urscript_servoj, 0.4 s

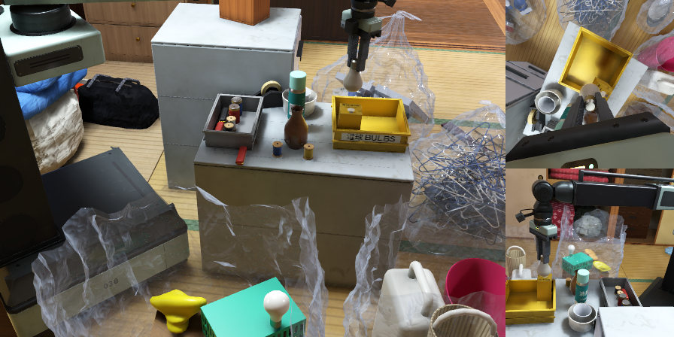R joints 32 309 0 -90 -28, 754 -437 692, 0 0 -100, -7 -100 0, 27. Torso joints 448. Camera -307 -1369 1343, 48 65 -59, 80 -60 0
servoj([0.5558, 0.309, 0.0013, -1.5733, -0.4866])
rq_move(193)
set_torso([0.448])

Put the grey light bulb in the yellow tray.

servoj([0.5256, 0.346, 0.0055, -1.5695, -0.5189])
rq_move(196)
